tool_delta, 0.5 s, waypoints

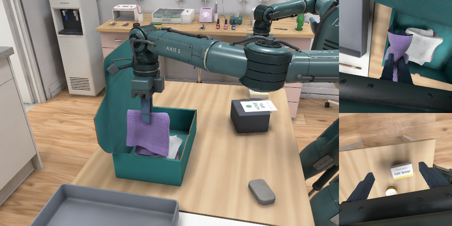R 366 482 1255, -1 100 0, 99 1 -12, 97. L -72 417 708, -3 99 -11, 21 12 97, 10. Base. Camera 1411, -2 50 87, 100 3 0

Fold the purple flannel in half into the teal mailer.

R500500500 L501512530513500500496 B500500500
